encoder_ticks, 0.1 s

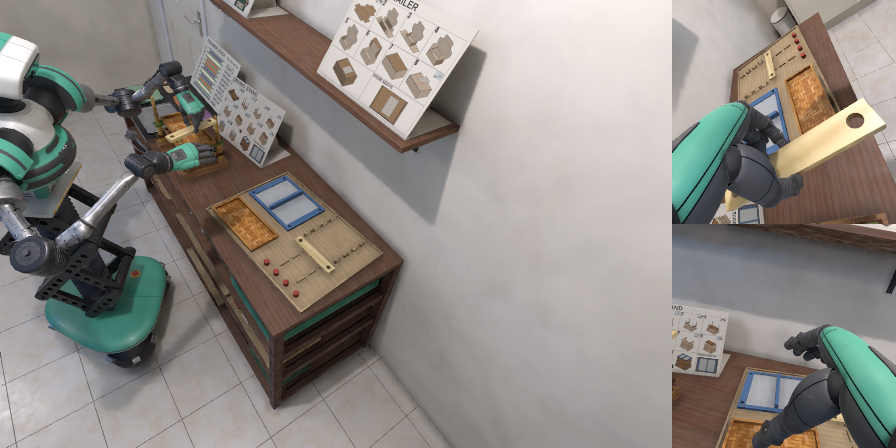R joints 63 51 -45 110 -100 47 -150, 530 -55 393, 11 64 -76, 84 36 41, 96, tips 15 -12 123, 21 106 124, 4 106 125, -13 107 122, -28 104 102. L joints 41 46 -9 112 73 -97 -11, 468 243 310, -2 -1 -100, -71 71 1, 19, tips 15 -23 124, 16 -68 125, 6 -45 63, -10 -43 56, -22 -42 51. Torso joints 300. Base. Camera 800 -1087 1191, 16 67 -72, 99 -10 12
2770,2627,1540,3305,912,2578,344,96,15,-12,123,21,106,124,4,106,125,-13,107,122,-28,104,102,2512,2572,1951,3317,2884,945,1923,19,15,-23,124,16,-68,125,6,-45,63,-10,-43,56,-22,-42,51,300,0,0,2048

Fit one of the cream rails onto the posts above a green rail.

2770,2627,1541,3306,913,2578,344,96,15,-12,123,21,106,124,4,106,125,-13,107,122,-28,104,102,2512,2572,1951,3318,2884,944,1924,4,16,-35,121,17,-56,122,6,-45,63,-10,-44,56,-21,-41,51,300,-23,43,2032
